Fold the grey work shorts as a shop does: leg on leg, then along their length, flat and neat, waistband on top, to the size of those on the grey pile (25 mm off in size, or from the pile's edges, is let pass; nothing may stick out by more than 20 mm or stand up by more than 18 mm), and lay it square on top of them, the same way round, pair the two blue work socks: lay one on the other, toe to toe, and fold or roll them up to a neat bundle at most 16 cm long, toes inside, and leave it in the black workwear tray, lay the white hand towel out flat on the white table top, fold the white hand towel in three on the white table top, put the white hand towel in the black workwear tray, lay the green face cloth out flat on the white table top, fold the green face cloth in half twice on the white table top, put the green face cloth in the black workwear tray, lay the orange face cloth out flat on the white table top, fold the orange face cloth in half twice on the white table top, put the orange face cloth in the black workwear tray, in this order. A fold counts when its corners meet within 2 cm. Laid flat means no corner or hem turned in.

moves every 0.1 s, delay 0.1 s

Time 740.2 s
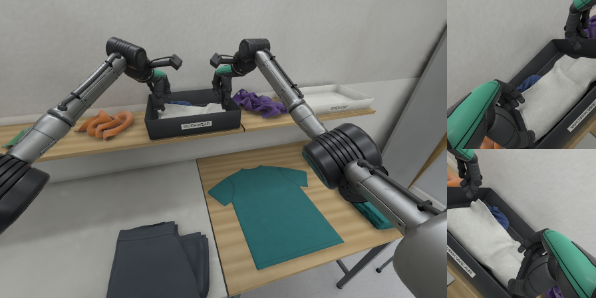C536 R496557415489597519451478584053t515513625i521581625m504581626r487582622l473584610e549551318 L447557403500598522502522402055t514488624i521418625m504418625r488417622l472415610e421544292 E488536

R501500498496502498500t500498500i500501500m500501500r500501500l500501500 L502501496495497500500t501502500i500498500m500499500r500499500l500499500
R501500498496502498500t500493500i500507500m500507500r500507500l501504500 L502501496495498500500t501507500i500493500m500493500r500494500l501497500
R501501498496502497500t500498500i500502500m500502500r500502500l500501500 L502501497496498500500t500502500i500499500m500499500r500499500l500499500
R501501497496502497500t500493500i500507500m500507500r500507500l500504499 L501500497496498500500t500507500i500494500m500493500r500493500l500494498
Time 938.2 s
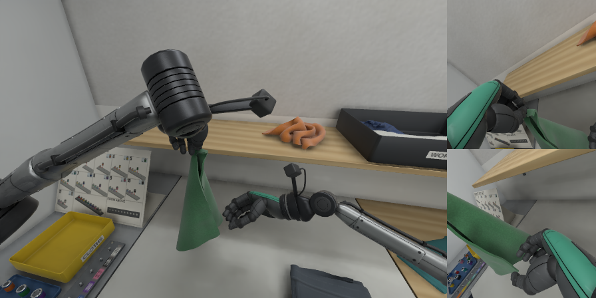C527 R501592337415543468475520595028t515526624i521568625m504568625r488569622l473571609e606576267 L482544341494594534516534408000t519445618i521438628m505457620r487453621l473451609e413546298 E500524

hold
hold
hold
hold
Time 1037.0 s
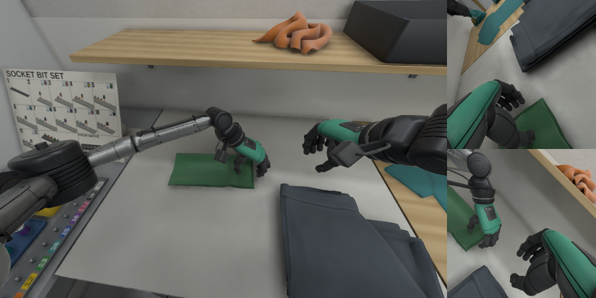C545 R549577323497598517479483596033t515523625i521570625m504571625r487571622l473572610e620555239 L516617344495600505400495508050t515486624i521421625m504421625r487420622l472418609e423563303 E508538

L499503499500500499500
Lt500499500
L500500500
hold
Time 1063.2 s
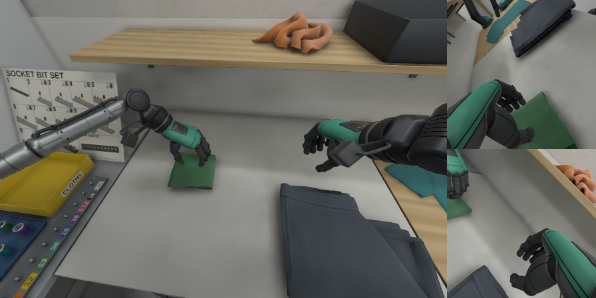C545 R549577323497598517479483596033t515523625i521570625m504571625r487571622l473572610e620555239 L473602344499600504400498506043t515482624i521424625m504424626r488424622l472421609e391558285 E508538

L522508506501499506500r500499500
L519506504501500505500e516500513
L510503502501500502500
hold
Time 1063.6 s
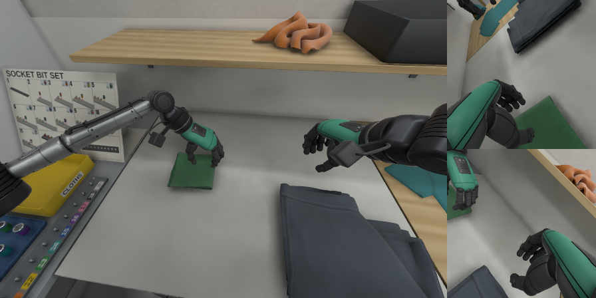C545 R549577323497598517479483596033t515523625i521570625m504571625r487571622l473572610e620555239 L481605346491599505401490506044t515483624i521423625m504423626r487423622l472421609e400560292 E508538

hold
hold
hold
L503505501500500501500
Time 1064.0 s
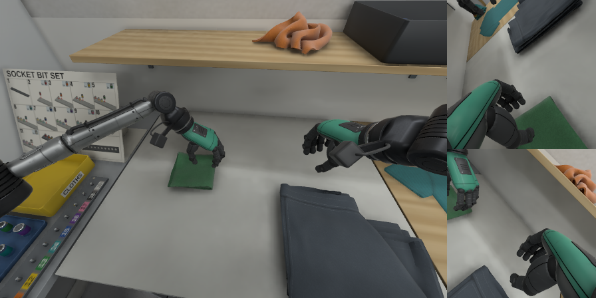C545 R549577323497598517479483596033t515523625i521570625m504571625r487571622l473572610e620555239 L481605346491599505401491505044t515483624i521423625m504423626r487423622l472421609e400560292 E508538

L504511502500500502500t500501500l500499500
L505514502501500502500
L505513502501500502500
L505512502500500503500
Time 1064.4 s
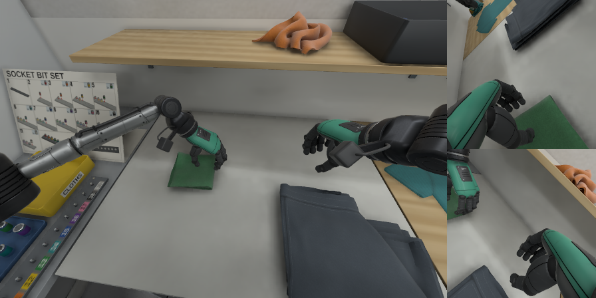C545 R549577323497598517479483596033t515523625i521570625m504571625r487571622l473572610e620555239 L483610347488599506401488505045t515483624i521423625m504423626r487423622l472420609e402561293 E508538

L505512502
L505513502501500502500
L504512502501500502500
L502507501
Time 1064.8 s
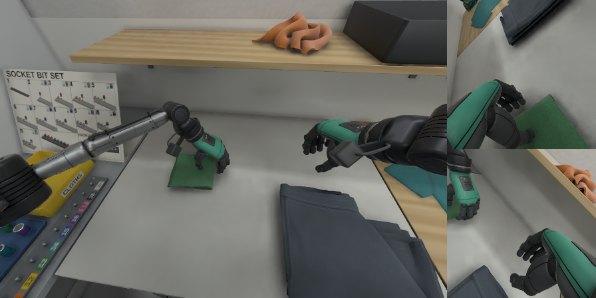C545 R549577323497598517479483596033t515523625i521570625m504571625r487571622l473572610e620555239 L485616348485599506401484505045t515483624i521423625m504423626r487423622l472420609e405563294 E508538

L501502500
hold
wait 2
L500501500
L499502500
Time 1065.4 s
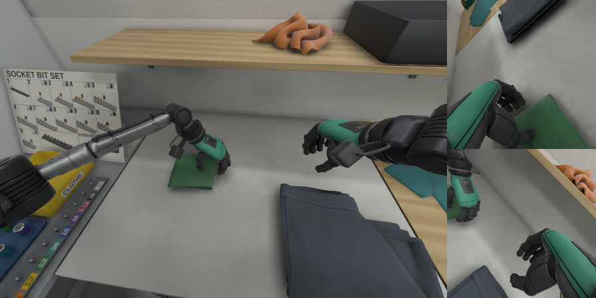C545 R549577323497598517479483596033t515523625i521570625m504571625r487571622l473572610e620555239 L485617348484599506401484505046t515484624i521423625m504423626r487423622l472420609e406564295 E508538

L499503500
L499503500
L500503500
hold
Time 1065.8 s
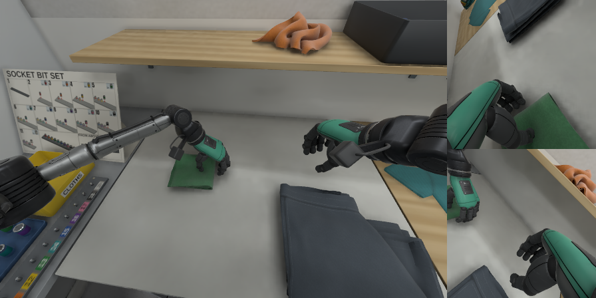C545 R549577323497598517479483596033t515523625i521570625m504571625r487571622l473572610e620555240 L485618348484599506401484505045t515484624i521423625m504423626r487423622l472420609e406564295 E508538

L500502500
L499502500t500499500
hold
L499503500
hold
Li500499500
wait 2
Lt500498500i500501500m500501500r500504500l500505500
L498502500t500493499i500504499m500503499r500506500l500507500
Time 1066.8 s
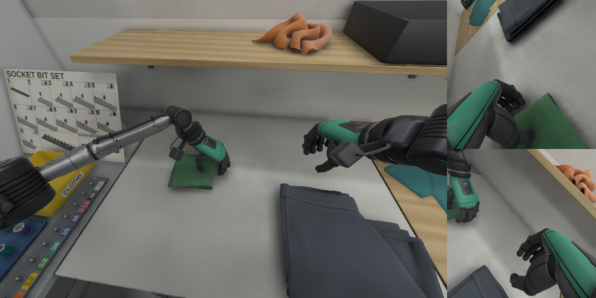C545 R549577324497598517479483596033t515523625i521570625m504571625r487571622l473572610e620555240 L485619348484599506401484505045t515484624i521423625m504423626r487423622l472420609e406564295 E508538

L496502501t501486498i500507499m500504499
L496502501500499502500t501478495i500511498m500506498r500504500
L497501500t501481496i500509499m500506499r500503500l500502500
L498502499500500502500t502480495i500510499m500507499r500504500l500503500
